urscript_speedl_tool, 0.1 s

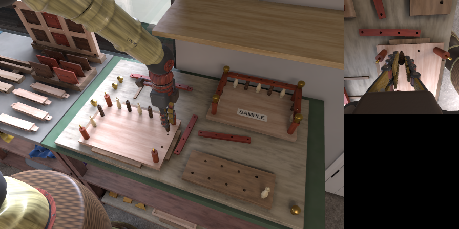R -52 689 533, 0 100 0, -36 0 -93, 14. Camera 1623, -4 77 63, 100 5 0

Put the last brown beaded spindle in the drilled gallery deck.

speedl(in_tool([-0.008, 0.002, 0.057, 0.00, 0.00, 0.00]), a=5)
rq_move(241)
